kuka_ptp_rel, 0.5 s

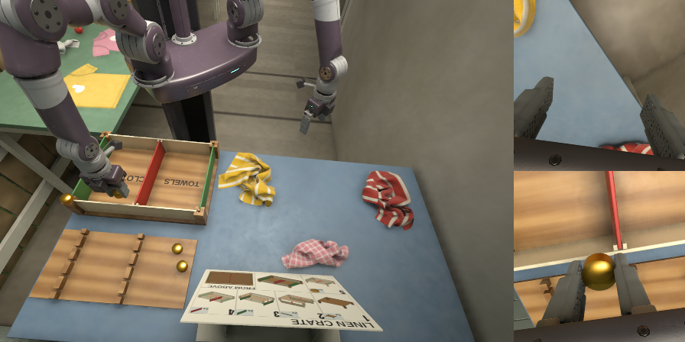R joints 57 34 29 107 0 10 -13, 239 -468 960, 0 0 -100, 70 71 0, 33. L joints 1 26 34 89 0 30 -1, 454 196 1022, 0 0 -100, 0 100 0, 94. Torso joints 848. Base. Camera 767 -408 1644, -38 40 -83, 66 75 6

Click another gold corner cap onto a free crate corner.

R: PTP_REL {A1 16.45, A2 -2.72, A3 0.18, A4 9.75, A5 -1.86, A6 -7.10, A7 -14.58}
R: GRIP(23.3)
L: PTP_REL {A1 0.00, A2 -0.49, A3 1.20, A4 -1.01, A5 0.00, A6 0.32, A7 -0.01}
